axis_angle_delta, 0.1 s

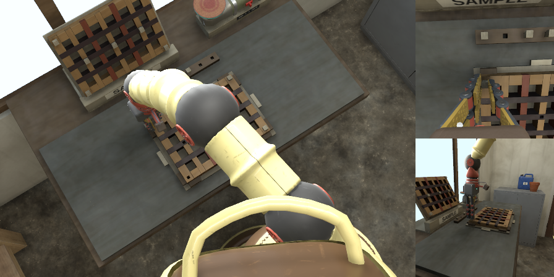R 553 344 79, 1 0 -100, 42 -91 0, 13. Camera 73 235 1479, 28 -3 -96, -15 -99 -1

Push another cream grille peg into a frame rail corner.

position: -0.1 0.0 -0.7; rotation: 0.73 -0.62 0.27 0.1; gripper: 0.0
